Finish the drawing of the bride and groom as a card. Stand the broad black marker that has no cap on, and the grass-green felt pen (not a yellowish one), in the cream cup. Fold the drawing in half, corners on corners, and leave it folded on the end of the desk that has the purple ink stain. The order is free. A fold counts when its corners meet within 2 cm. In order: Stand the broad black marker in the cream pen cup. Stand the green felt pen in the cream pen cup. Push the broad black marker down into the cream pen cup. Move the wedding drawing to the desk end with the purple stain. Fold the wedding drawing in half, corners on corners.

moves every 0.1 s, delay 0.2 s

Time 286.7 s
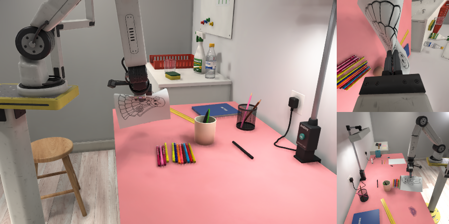C520 R475583511498564577498423564002

R500506546505501501500
R502506546504501501500
R502507546504501500500
R502509543504500500500
R502516532503500500500
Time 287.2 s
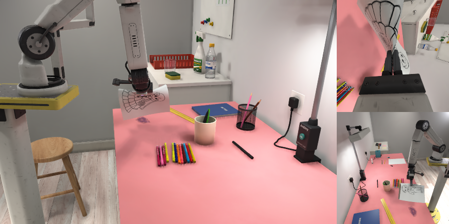C520 R476586536499557582500418557002

R502524519502500500500
R501528505502500500500
R501528496
R501528490500501500500
R500528488498501500500
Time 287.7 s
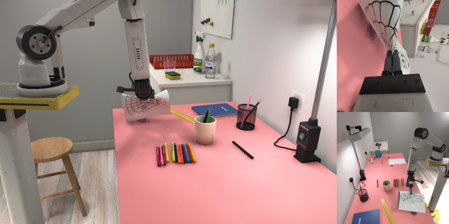C520 R477598545499554584500416554002

R500526487497500500500
R500525487497500500500
R501524489496500500500
R501522491495500500500
R500521493495500500500
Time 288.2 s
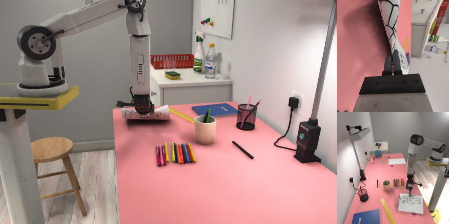C520 R477611539500557582500418557002

R500520495495500500500
R500516496496500500500
R500512498497500500500
R500506499498500500500
hold
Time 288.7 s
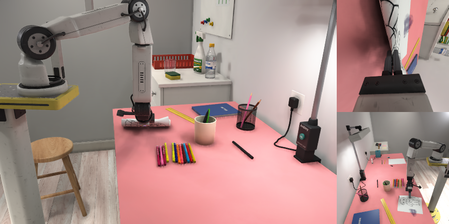C520 R477621536500564577500423564002

R500500500
hold
hold
hold
R500500500500500500518
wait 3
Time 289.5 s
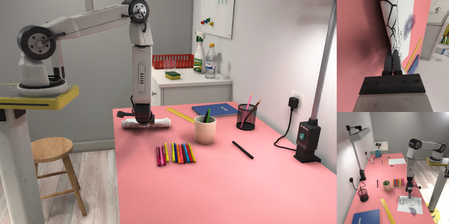C520 R477622536499564576500424564018

R500498498
R500495494
R501490488
R501485482500501501500
R501481482499504504540
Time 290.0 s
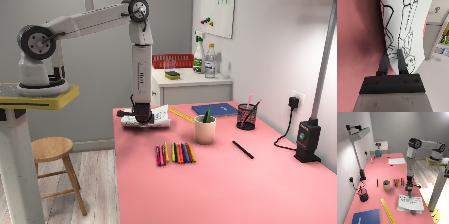C520 R477621535499564576500424564020

R501480486497510510540
R502481491494516516540
R502482496493520521522
R502484500492523524500
R502487502492525525500
